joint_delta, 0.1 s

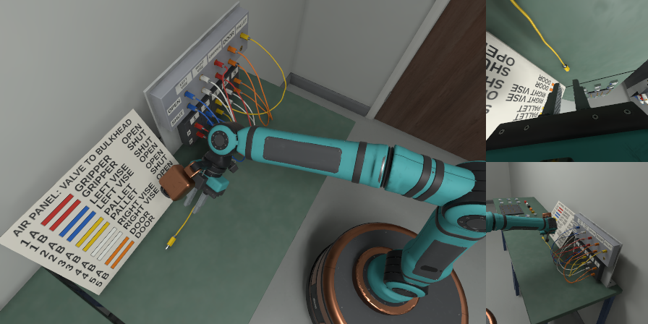R joints -17 9 95 46 66 -87, 718 359 106, 2 70 -72, -100 3 -1, 23. Camera 429 518 897, 29 -39 -87, -78 -62 2

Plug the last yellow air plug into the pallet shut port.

R466545468512517462500
